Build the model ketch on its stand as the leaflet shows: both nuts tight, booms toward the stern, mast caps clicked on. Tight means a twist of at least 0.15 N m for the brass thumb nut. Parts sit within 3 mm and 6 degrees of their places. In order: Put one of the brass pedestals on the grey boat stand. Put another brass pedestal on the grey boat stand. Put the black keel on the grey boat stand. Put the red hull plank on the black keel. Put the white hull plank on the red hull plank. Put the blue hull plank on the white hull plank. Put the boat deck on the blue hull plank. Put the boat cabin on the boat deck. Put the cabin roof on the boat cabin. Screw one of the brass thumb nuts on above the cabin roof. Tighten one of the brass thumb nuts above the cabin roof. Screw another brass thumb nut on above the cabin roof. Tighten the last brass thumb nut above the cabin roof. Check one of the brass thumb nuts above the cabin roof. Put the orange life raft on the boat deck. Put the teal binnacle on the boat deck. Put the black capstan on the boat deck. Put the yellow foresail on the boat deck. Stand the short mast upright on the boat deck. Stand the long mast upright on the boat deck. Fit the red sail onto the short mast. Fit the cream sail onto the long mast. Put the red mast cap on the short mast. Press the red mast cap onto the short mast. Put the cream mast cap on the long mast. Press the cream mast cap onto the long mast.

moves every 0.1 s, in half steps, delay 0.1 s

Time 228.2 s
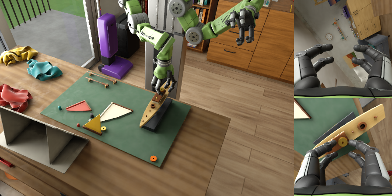C543 R521691470505600496573499568029t519477646i518522647m482523647r482478647e488640543 L589609458455509411548586485046t518531631i518469631m482469631r482531631e566654542

R506498517500386500500
R502500518500388500500
R500498516500388500500
R496498519500388500500
R494498518500388500500
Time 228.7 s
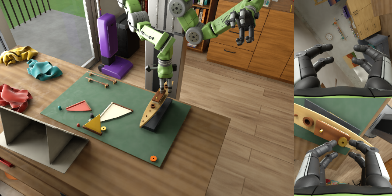C543 R523691474506600502476499597029t519477646i518522647m482523647r482478647e488637543 L589609458455509411548586485046t518531631i518469631m482469631r482531631e566654542

R492500516500388500500
R487498513500388500500
R484498512500388500500
R483498508500388500500
R484500504500388500500
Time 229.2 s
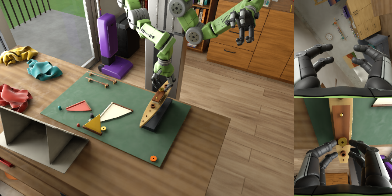C543 R520691477501600507404499526029t519477646i518522647m482523647r482478647e488633544 L589609458455509411548586485046t518531631i518469631m482469631r482531631e566654542

R484498500500386500500
R483498498500388500500
R485506496500388500500
R488510495500396500500
R493506496500434500500
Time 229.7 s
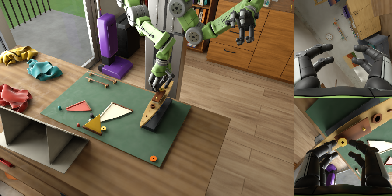C543 R515692476495600505430500429029t519477646i518522647m482523647r482478647e488630544 L589609458455509411548586485046t518531631i518469631m482469631r482531631e566654542

hold
R499500502
Ri500501500
hold
hold
Ri500501500
hold
hold
Ri500501500
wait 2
Rt500505500i500496500m500495500r500505500
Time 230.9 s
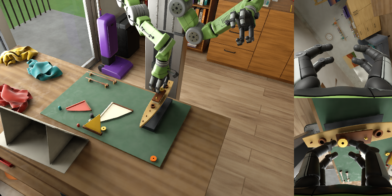C543 R515693475494600504444500417029t519477646i518522646m482523647r482478647e488629544 L589609458455509411548586485046t518531631i518469631m482469631r482531631e566654542

R500498502498504500500
R501498504498508500500t500505500i500496500m500495500r500505500
R501498506500514500500t500501500i500499500m500499500r500501500
R504500507500550500500t500508497i500488496m500488496r500512496
R509500510500588500500t500516493i500477490m500478490r500522490
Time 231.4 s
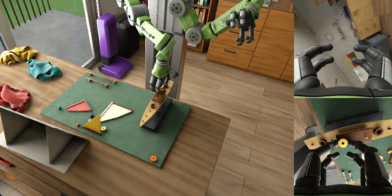C543 R515693476495600504430499429020t519482646i518518646m482516646r482485646e488630544 L589609458455509411548586485046t518531631i518469631m482469631r482531631e566654542

R511498510500604498500t500518492i500474488m500476488r500524488
R512498507500608498500t500514494i500481492m500490495r500510495
R515498501498610500500t502510496i500487495m500498499r500502499
R517498492498610500500
R514498482498610500500t503511497i500488496m500496499r500504499
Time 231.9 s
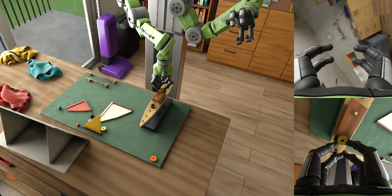C543 R520693479501600508402500521013t516484645i518513644m482507642r482494642e488634544 L589608459455509411548586485046t518531631i518469631m482469631r482531631e566654542

R509496477497610503500t503509497i500491497m500496499r500503499
R502496475497612503500t501498501i500506503m500509504r500490504e499502496 Le500502500
R496496476496608501500t502495502i500511505r500490504
R494498483498584500500t502494502i500511504
R492500494500546500500t502499501i500504502
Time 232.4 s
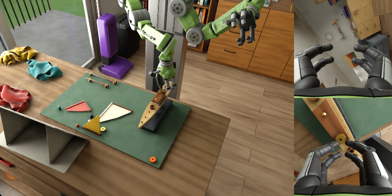C543 R523693474506600504460499592020t516481647i518516647m482514646r482485646e489636543 L589609458455509411548587485046t518531631i518469631m482469631r482531631e566654542

R492502502500518500500t503502500i500501500m500502501
Rt503504499i500499499
Rt503506498i500499499
Rt502508498i500499500
Rt501509498
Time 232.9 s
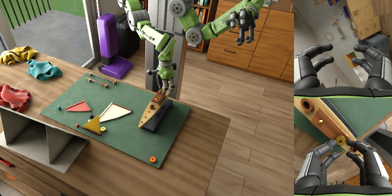C543 R523693474506600503467499594022t519478648i518516646m482516647r482484646e488636543 L589609458455509411548586485046t518531631i518469631m482469631r482531631e566654542

R493502506500500500500t501510497
R493502506t500510497
Rt500511496
R499498504500500500500t500512496
hold
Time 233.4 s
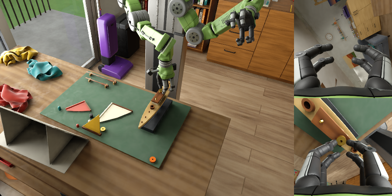C543 R523693474506600502467500594020t519480648i518516647m482516647r482484646e488636543 L589609458455510411548586485046t518531631i518469631m482469631r482531631e566654542

Rt500512496
Rt500512496
R496498507t500513496
Rt500507496i500506500m500505500r500494500
Rt500504496i500508500m500507500r500493500
hold
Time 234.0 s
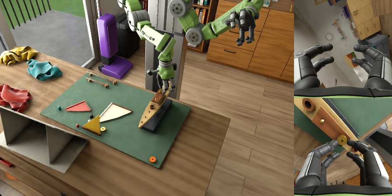C543 R523693474506600503467500594024t519480647i518521647m482520647r482480646e488637543 L589609458455510411548586485046t518531631i518469631m482469631r482531631e566654542

R495498503500498500500t500504497i500503500
R494496501498494500500
R492494500498492500500t500504498
R490494502500470500500i500499500
R490494509500428500500t500503499
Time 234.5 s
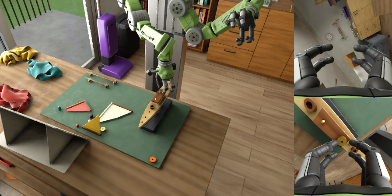C543 R522692474506600504450500587027t519481645i518523647m482523647r482477646e488636543 L589609458455509411548586485046t518531631i518469631m482469631r482531631e566654542

R486496512500396500500t500501500
R485498514500384500500
R484498512500384500500t499499501
R483498508500384500500t499498501
R482498502500384500500t500498501
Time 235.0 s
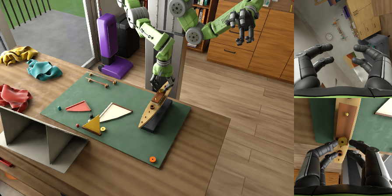C543 R518692476501600507400500508026t518480645i518523647m482523647r482477646e488632543 L589609458455509411548586485046t518531631i518469631m482469631r482531631e566654542

R483500498500382500500t500497501
R485502496500384500500
R486504493498384500500
R488504495498406500500
R495502497500452500500
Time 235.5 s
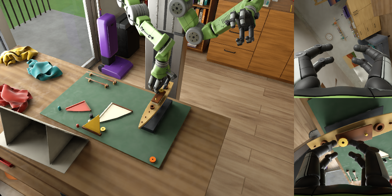C543 R514693474495600504443500418029t518478646i518523647m482523647r482477646e488628543 L589609458455509411548586485046t518531631i518469631m482469631r482531631e566654542

R498500500500486500500
hold
hold
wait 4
R499500502t500505500i500495500m500495500r500504500
R499500502500500502500
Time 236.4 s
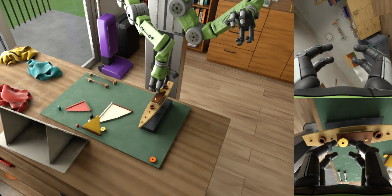C543 R514693473494600504448500415029t518478646i518522647m482523647r482477646e488628543 L589609458455509411548586485046t518531631i518469631m482469631r482531631e566654542

R500500502m500495500r500504500
Rt500503499i500494498m500494498r500505499
Rt500511496i500484494m500485494r500515495
R499500504500506500500t500516493i500476489m500478490r500522490
R501500506500532500500t500514494i500479491m500485493r500515493
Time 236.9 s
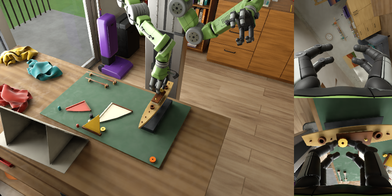C543 R514693473494600504446500416019t518483646i518518646m482506642r482493642e488627542 L589609458455509411548586485046t518531631i518469631m482469631r482531631e566654542

R504498509500560500500t501513496i500481493m500494498r500506498
R507498511500574500500t501511497i500484495m500497500r500503500
R508498508500578500500t500510497i500486496m500499500r500501500
R510500506500576500500t500508498i500489497m500501501r500499501
R509500504498572500500t500501499i500498499m500510503r500490503
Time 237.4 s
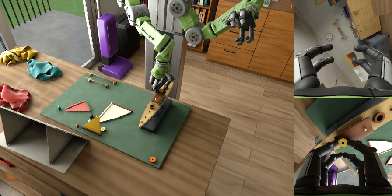C543 R516693475497600507409500459020t518482647i518518646m482506643r482493643e488630542 L589609458455509411548586485046t518531631i518469631m482469631r482531631e566654542

R505500503498546500500t501500500i500499500m500511504r500489504
hold
R499500502t500503499i500496499m500502500r500498500
Rt500507498i500492498m500495498r500505498
R499500502500504500500t500508497i500490497m500493497r500507497
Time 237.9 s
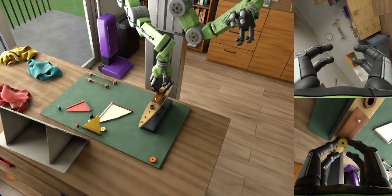C543 R517693475499600507401500485022t518481647i518519647m482516646r482483646e488631542 L589609458455509411548586485046t518531631i518469631m482469631r482531631e566654542

R503500503500528500500i500490497m500494498r500507498
R507500502500556500500i500490497m500496499
R509500502500568500500t500506498i500492497m500499500r500501500
R509500502500568498500i500493498
R508500500500568498500t500504499i500495499m500503501r500496501
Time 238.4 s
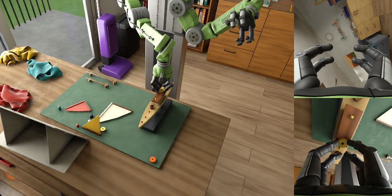C543 R519693475501600507403499526019t518482646i518517646m482509644r482490644e488633542 L589609458455509411548586485046t518531631i518469631m482469631r482531631e566654542

R506500501500564500500t500502500i500498500m500506502r500494502
R504500501500540500500
R500500502500514500500t501504499m500503501
Rr500499500
hold
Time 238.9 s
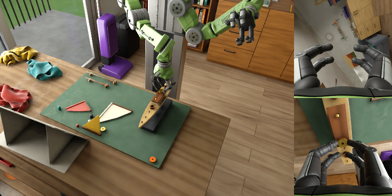C543 R521693474504600506420500560020t518481647i518518647m482514645r482485646e488634542 L589609458455509411548586485046t518531631i518469631m482469631r482531631e566654542

R499500504500504500500
R500500502500522500500
R504500499500542498500
R503500497500552498500t500505498i500497499m500499500r500501500
R503500497500554500500i500496499
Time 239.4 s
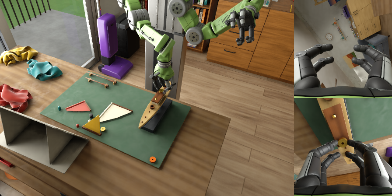C543 R521693474505600505434500575022t518480647i518518647m482514645r482485645e488635542 L589609458455509411548586485046t518531631i518469631m482469631r482531631e566654542

R501500496500554500500t500507498i500493498m500498499r500502499
R499500496500550500500t501509497i500491497m500496498r500504498
R495500497500534500500i500491497r500504499
Rm500497499
Rt502504499i500500501m500507503r500495502
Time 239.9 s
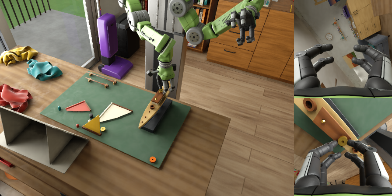C543 R523693473507600503468500595022t517479647i518517646m482510644r482489644e488637542 L589609458455509411548587485046t518531631i518469631m482469631r482531631e566654542

Rt502505499m500507503
Rt502502499i500503500m500509502r500492502
R492500500500500502500t502501498i500506500m500508501r500492501
R492500500499498502500t503501498i500506500
R492500502498496500500t503502498i500506500m500503500
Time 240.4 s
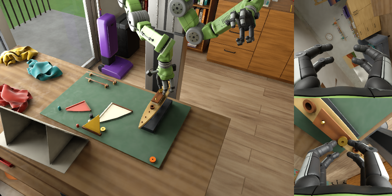C543 R523693472507600503467499594028t517476647i518521647m482521647r482480646e488636542 L589609458455509411548586485046t518531631i518469631m482469631r482531631e566654542

R495500503500504500500
R495496497500542500500t502505498
R496492491500582502500t501504499i500501500m500498500r500502500
R495494489500598500500t499504499i500493498m500493498r500507498
R497496486498598500500t499506498i500486496m500488496r500512496
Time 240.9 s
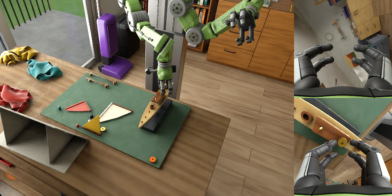C543 R522692471507600500506499600030t520479646i518525646m482521647r482478647e488638542 L588609458455509411548586485046t518531631i518469631m482469631r482531631e566654542

R495502489500596500500t499499501i500499501m500503501r500498501
R494504491500590500500m500507502r500494502
R495502495498556500500t500495502i500505502
R498500500498520500500t500498500i500502500
Rm500501500
